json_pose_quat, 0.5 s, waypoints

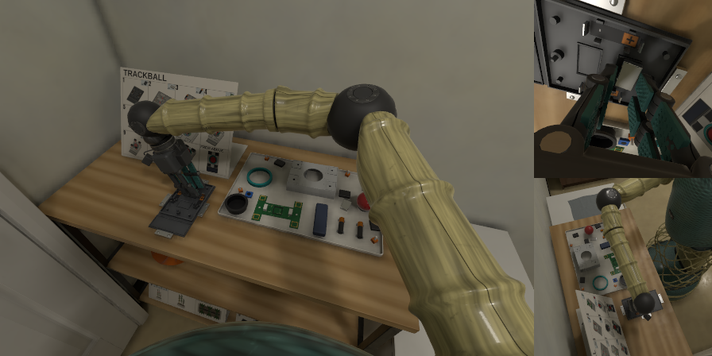R 550 384 838, 1 -28 -96, 100 -1 1, 26. Base. Camera 128 23 1375, 68 20 -70, 29 -96 0
{"arm": {"position": [0.550, 0.384, 0.838], "rotation": [0.106, 0.703, 0.697, -0.096], "gripper": 0.026}, "base": [0.000, 0.000, 0.000]}

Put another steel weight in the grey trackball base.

{"arm": {"position": [0.550, 0.379, 0.855], "rotation": [0.104, 0.702, 0.697, -0.104]}}
